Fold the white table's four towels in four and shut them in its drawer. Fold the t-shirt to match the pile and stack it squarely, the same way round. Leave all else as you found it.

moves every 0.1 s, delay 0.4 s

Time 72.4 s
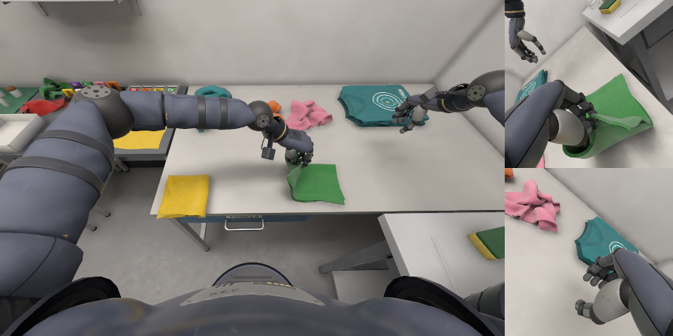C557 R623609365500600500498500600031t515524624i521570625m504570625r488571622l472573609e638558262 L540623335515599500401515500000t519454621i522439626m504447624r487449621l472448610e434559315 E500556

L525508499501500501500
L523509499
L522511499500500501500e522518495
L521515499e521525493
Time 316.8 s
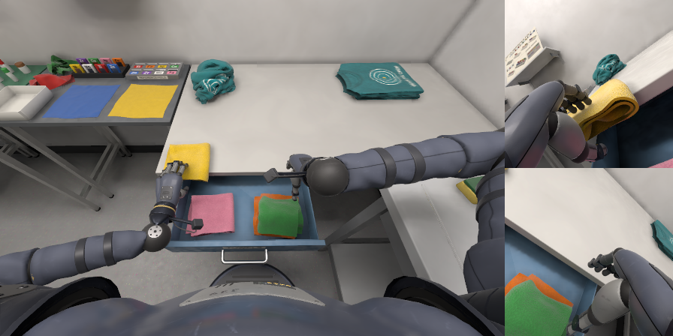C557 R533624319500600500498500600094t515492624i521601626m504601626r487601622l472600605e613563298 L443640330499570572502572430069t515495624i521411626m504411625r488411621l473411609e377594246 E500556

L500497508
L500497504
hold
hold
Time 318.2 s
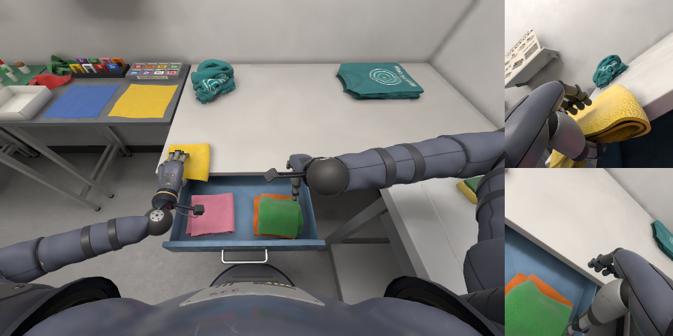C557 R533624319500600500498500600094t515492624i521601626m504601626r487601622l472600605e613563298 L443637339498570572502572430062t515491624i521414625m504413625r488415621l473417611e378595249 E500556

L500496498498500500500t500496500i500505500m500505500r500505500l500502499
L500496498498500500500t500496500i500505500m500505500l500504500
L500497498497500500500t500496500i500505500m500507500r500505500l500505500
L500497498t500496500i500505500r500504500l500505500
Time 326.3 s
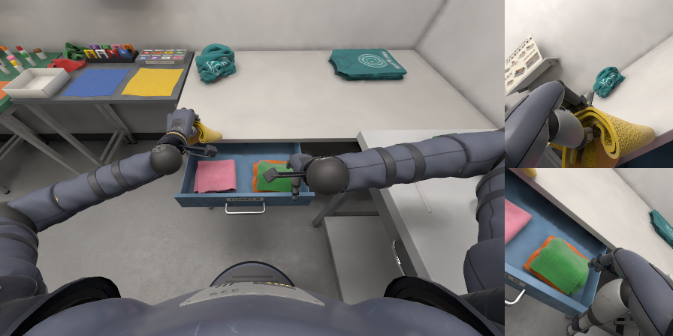C557 R533624319500600500498500600094t515492624i521601626m504601626r487601622l472600605e613562298 L456611361499577564502564423007t515467625i523445626m503446627r487452622l473451609e385592272 E500556

L509515480e504511493
L507514483e503509494
L504511488
L502506494
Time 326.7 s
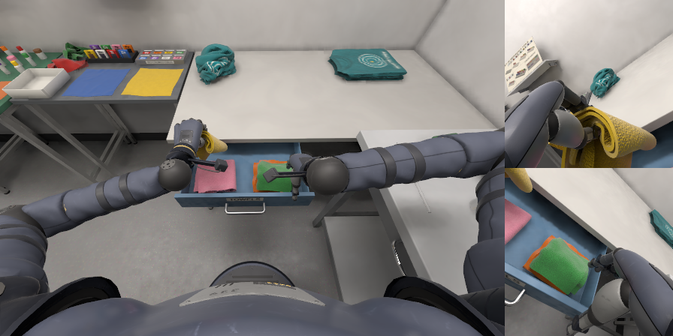C557 R533624319500600500498500600094t515492624i521601626m504601626r487601622l472600605e613562298 L462612353499577564502564423007t515467625i523445626m503446627r487452622l473451609e387595272 E500556

hold
hold
hold
hold
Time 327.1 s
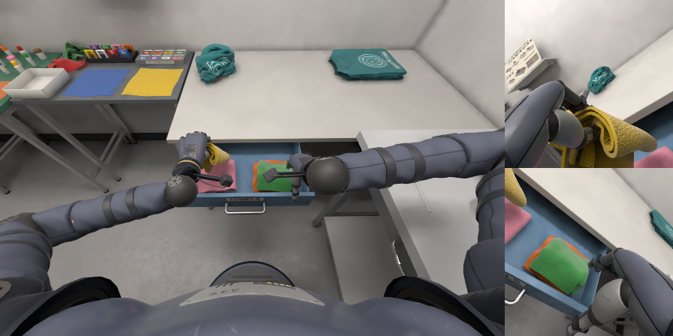C557 R533624319500600500498500600094t515492624i521601626m504601626r487601622l472600605e613562298 L464618346499577564502564424007t515467625i523445626m503446627r487452622l473451609e389599269 E500556

hold
hold
hold
hold
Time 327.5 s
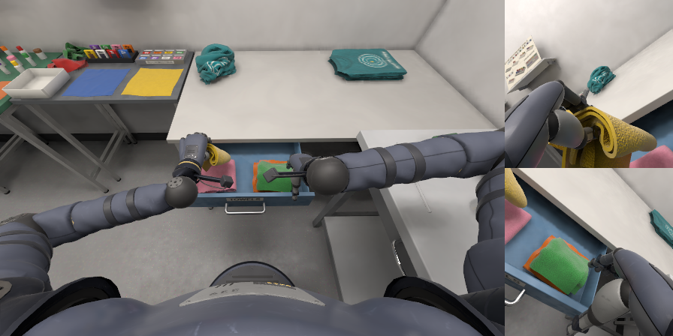C557 R533624319500600500498500600094t515492624i521601626m504601626r487601622l472600605e613562298 L464618346499577564502564423007t515467625i523445626m503446627r487452622l473451609e389599269 E500556

hold
hold
hold
hold
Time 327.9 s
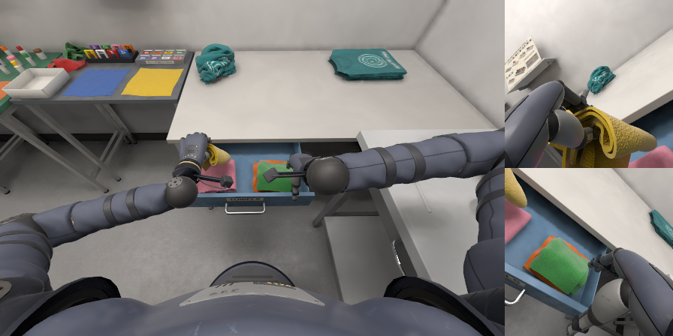C557 R533624319500600500498500600094t515492624i521601626m504601626r487601622l472600605e613562298 L464618346499577564502564423007t515467625i523445626m503446627r487452622l473451609e388599269 E500556

hold
hold
hold
hold
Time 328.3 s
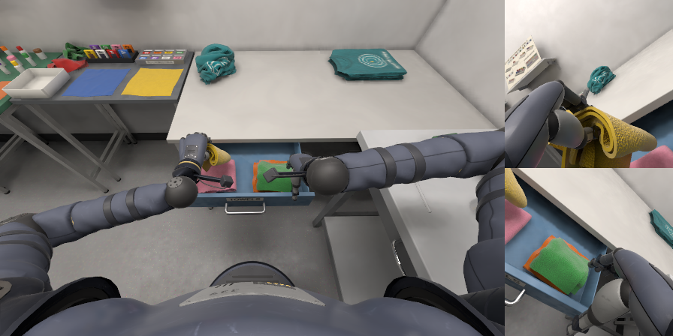C557 R533624319500600500498500600094t515492624i521601626m504601626r487601622l472600605e613562298 L464618346499577564502564423007t515467625i523445626m503446627r487452622l473451609e388599269 E500556

hold
hold
hold
L500498502497500500500
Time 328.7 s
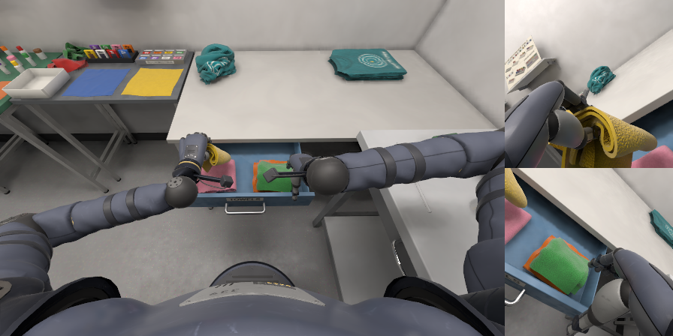C557 R533624319500600500498500600094t515492624i521601626m504601626r487601622l472600605e613562298 L464618346499577564502564423007t515467625i523445626m503446627r487452622l473451609e388599269 E500556

L499496505494500500500
L499494508490500500500
L499493510488500500500
L500493511487500500500
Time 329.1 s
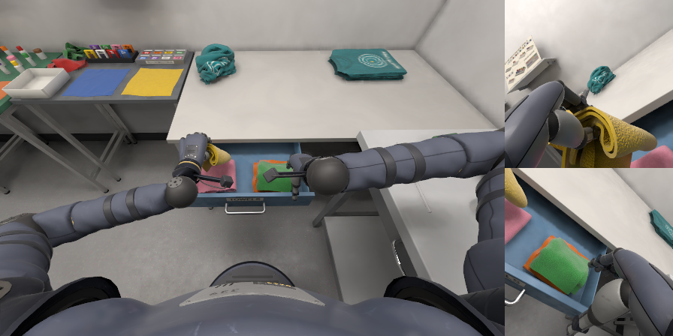C557 R533624319500600500498500600094t515492624i521601626m504601626r487601622l472600605e613562298 L464618346499577564502564423007t515467625i523445626m503446627r487452622l473451609e388599269 E500556

L500493511487500500500
L500495510487500500500
L499496510487500500500
L499497511487500500500r500501500
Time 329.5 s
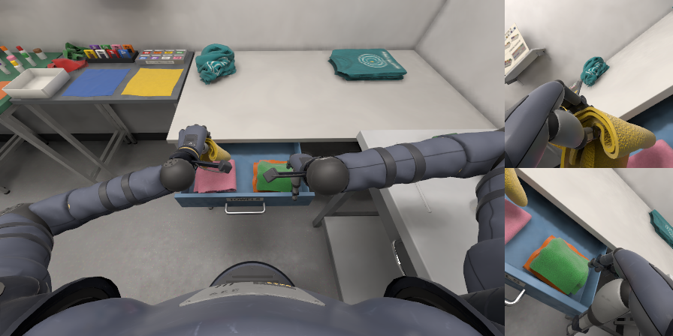C557 R533624319500600500498500600094t515492624i521601626m504601626r487601622l472600605e613562298 L464616349499586551502551414007t515468626i523445626m503446627r487452622l473451609e389596273 E500556

L499498511487500500500e506488516
L499499511487500500500i497513495
L499499511487500500500
L499499511486500500500
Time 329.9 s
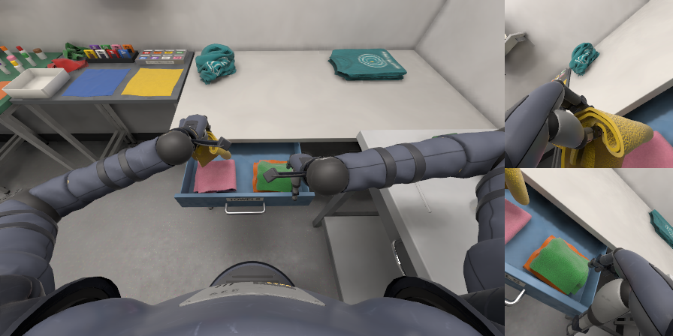C557 R533624319500600500498500600094t515492624i521601626m504601626r487601622l472600605e613562298 L463614354499594533502533406006t515468626i523446626m503447626r487452622l473451609e391592280 E500556

L499499512486500500500
L499499512487500500500
L499499511488500500500
L499500509490500500500
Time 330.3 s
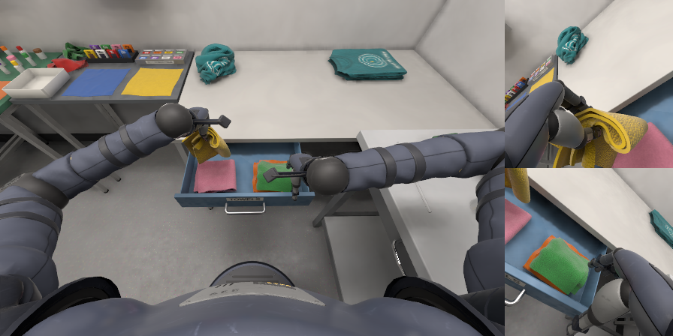C557 R533624319500600500498500600094t515492624i521601626m504601626r487601622l472600605e613562298 L463614358499599514502514401006t515468626i521446626m503447626r487452622l473451609e394588287 E500556

L500499506493500500500
hold
hold
L500500500
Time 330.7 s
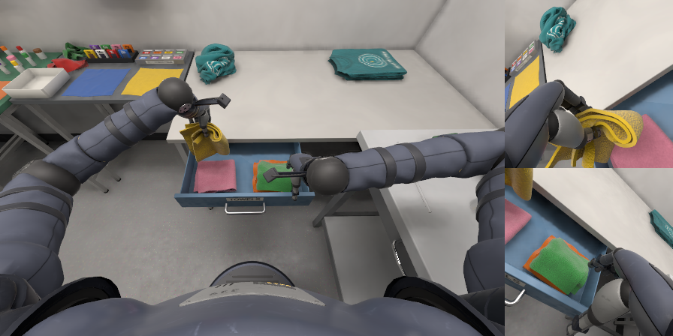C557 R533624319500600500498500600094t515492624i521601626m504601626r487601622l472600605e613562298 L463614362500600494502494400006t515468626i520446626m503447626r487452622l473451609e399584293 E500556

hold
hold
hold
hold
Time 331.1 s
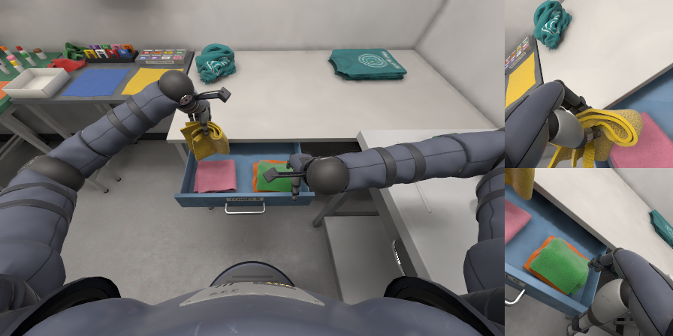C557 R533624319500600500498500600094t515492624i521601626m504601626r487601622l472600605e613562298 L463614363500599490502490401006t515468626i520446626m503447626r487452622l473451609e401583295 E500556

hold
hold
hold
L501503503499502500500
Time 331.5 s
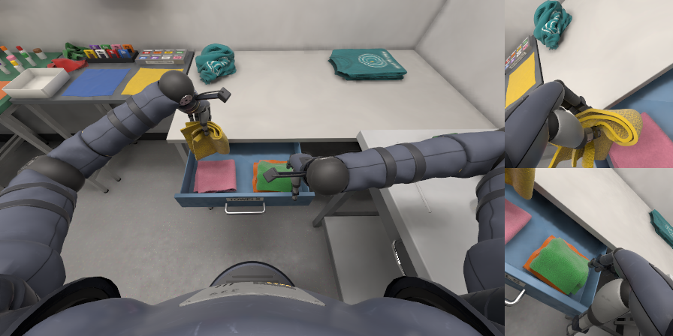C557 R533624319500600500498500600094t515492624i521601626m504601626r487601622l472600605e613562298 L463614363500600490502490401006t515468626i520446626m503447626r487452622l473451609e401584295 E500556

L502507507499504500500
L502511509500506499500
L503515510500508500500
L503517508500508500500
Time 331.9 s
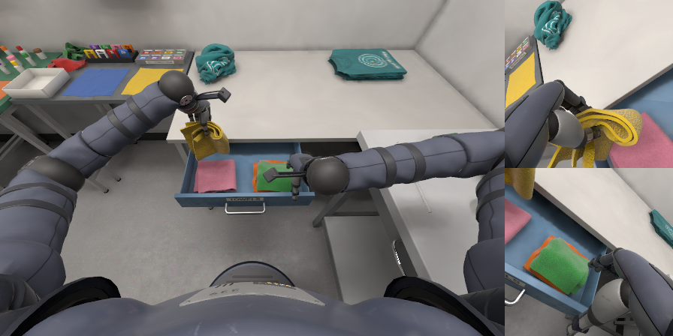C557 R533624319500600500498500600094t515492624i521601626m504601626r487601622l472600605e613562298 L463614363500600490502490401006t515468626i520446626m503447626r487452622l473451609e401584295 E500556

L503519505500508500500
L504523502501505500500
L504525499503502499500
L503520496505500499500
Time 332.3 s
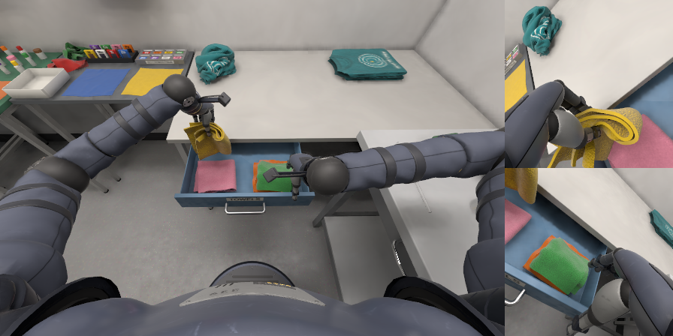C557 R533624319500600500498500600094t515492624i521601626m504601626r487601622l472600605e613562298 L464620367499599489492489401006t515468626i520446626m503447626r487453622l473451609e402585295 E500556

L501512494506499499500e493506490
L500507491507498499500e490504489
L499504487508498499500
L500503484508498499500
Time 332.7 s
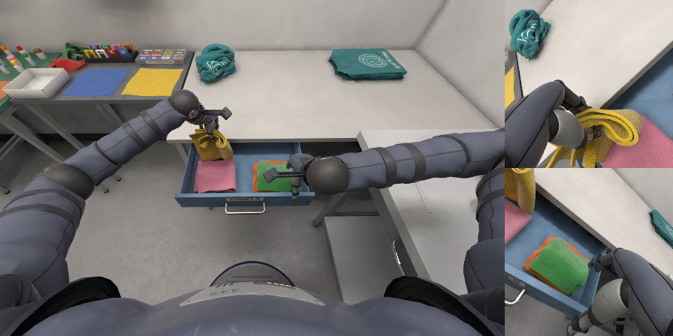C557 R533624319500600500498500600094t515492624i521601626m504601626r487601622l472600605e613562298 L465630368499600492485492401006t516468626i520446626m503447626r487453622l473451609e403589294 E500556

L500502483508498499500
L500503482508498499500
L500505481508498499500
L500507480508497499500i499514494
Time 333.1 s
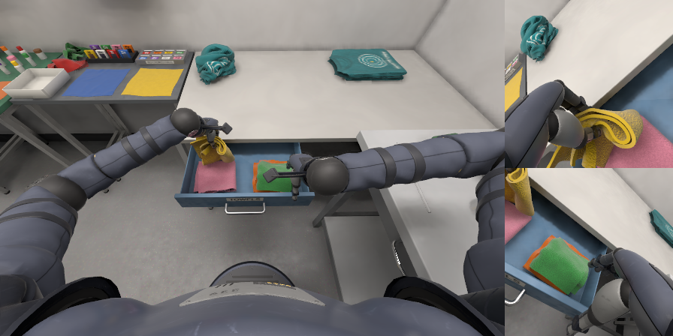C557 R533624319500600500498500600094t515492624i521601626m504601626r487601622l472600605e613563298 L465633364500600504488504401006t516468626i520446626m503447626r487452622l473451609e399592288 E500556

L500509479508497499500
L500511478508497499500
L500512478507497499500
L501514479504497500500
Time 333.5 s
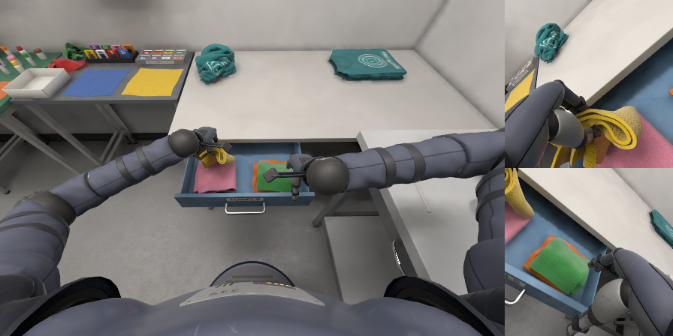C557 R533624319500600500498500600094t515492624i521601626m504601626r487601622l472600605e613563298 L466635356501599516491516402006t515468626i520445626m503447626r487452622l473451609e395596281 E500556

L501516481501497500500
L501517482499496500500e501507491
L500517483498496500500e501506493
L500517485496498500500
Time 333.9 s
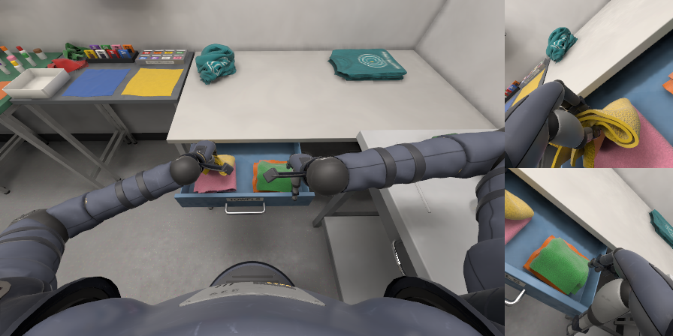C557 R533624319500600500498500600094t515492624i521601626m504601626r487601622l472600605e613563298 L466639347501596527496527404006t515467626i519445626m503447626r487452622l473451609e393601272 E500556

L500516488493499501500
L500513492493499501500
L501509495495499500500
hold
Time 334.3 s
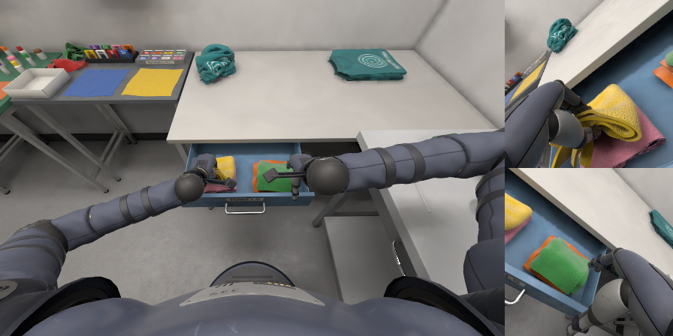C557 R533624319500600500498500600094t515492624i521601626m504601626r487601622l472600605e613563298 L466647339500597526501526403006t515467626i519445626m503447626r487452622l473451609e393605268 E500556

hold
L499500500
hold
hold
